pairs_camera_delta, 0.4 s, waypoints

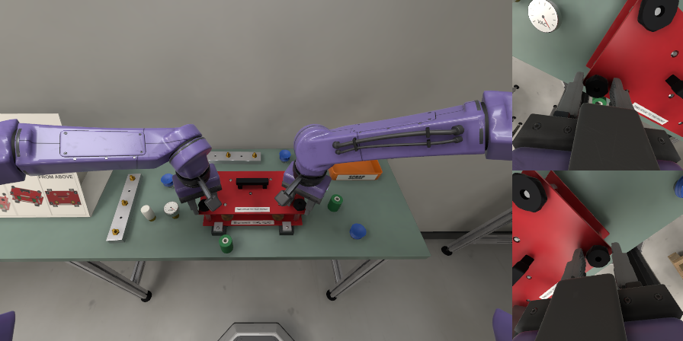R 112 86 604, 0 62 78, 85 41 -33, 41. L -131 88 604, 0 62 79, 92 -31 24, 41. Base. Head 0 52. Camera 637, 0 -62 -78

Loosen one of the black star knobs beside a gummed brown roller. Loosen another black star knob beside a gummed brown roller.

R: position x=+0 y=+0 z=+0 rotation rx=+0.4 ry=+26.1 rz=+33.1 | L: position x=+0 y=+0 z=+0 rotation rx=+0.0 ry=+26.2 rz=+33.0 | head pan=-0.1 tilt=-0.1
